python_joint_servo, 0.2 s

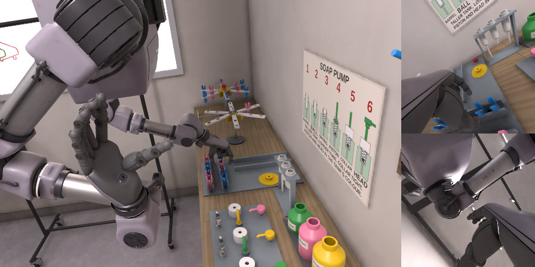R joints -60 -4 128 7 109 -10, 70 -302 586, 60 -29 75, -75 12 65, 96, tips 15 -12 123, 26 105 124, 5 106 125, -16 106 122, -40 102 103. L joints -41 5 106 -14 -31 27, 223 318 108, 0 1 -100, -97 -23 0, 30, tips 15 -16 124, 23 -77 126, 5 -44 74, -11 -40 66, -27 -37 59. Torso joints 698. Base. Camera 177 -692 747, -2 90 -44, 99 -5 -14
right.servo_j([-1.046, -0.066, 2.241, 0.127, 1.907, -0.178])
right.gripper.move(0.096)
right.move_thumb(0.015, -0.012, 0.123)
right.move_index(0.026, 0.105, 0.124)
right.move_middle(0.005, 0.106, 0.125)
right.move_ring(-0.016, 0.106, 0.122)
right.move_little(-0.040, 0.102, 0.103)
left.servo_j([-0.708, 0.090, 1.855, -0.238, -0.537, 0.473])
left.gripper.move(0.030)
left.move_thumb(0.015, -0.016, 0.124)
left.move_index(0.023, -0.077, 0.126)
left.move_middle(0.005, -0.044, 0.074)
left.move_ring(-0.011, -0.040, 0.066)
left.move_little(-0.027, -0.037, 0.059)
torso.move(0.698)
base.move(0.000, 0.000, 0.000)

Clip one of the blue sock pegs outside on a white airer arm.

right.servo_j([-1.047, -0.065, 2.241, 0.127, 1.908, -0.178])
left.servo_j([-0.696, 0.088, 1.817, -0.242, -0.511, 0.480])
left.move_thumb(0.015, -0.015, 0.124)
left.move_middle(0.005, -0.044, 0.073)
left.move_little(-0.027, -0.038, 0.059)
